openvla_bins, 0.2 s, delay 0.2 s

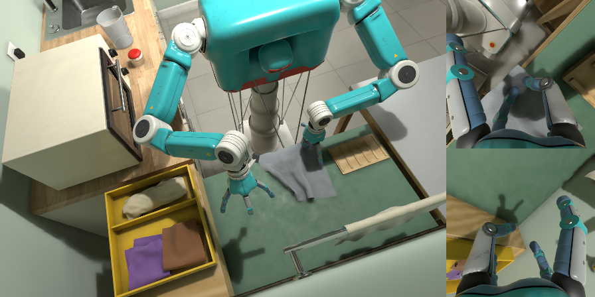R 72 161 795, 24 76 61, 17 58 -80, 38, tips 0 -20 123, 76 0 121, 0 32 123, -76 0 122. L 363 -16 1103, 15 48 86, 96 -26 -2, 12, tips 0 13 123, 96 0 108, 0 -13 123, -96 0 109. Base. Camera 1773, -14 -46 -88

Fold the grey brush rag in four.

128 128 128 128 128 128 77 128 128 128 128 128 128 128 128 128 128 128 128 128 126 129 128 128 128 35 128 128 128 128 128 128 128 128 128 128 128 128 128 128 128
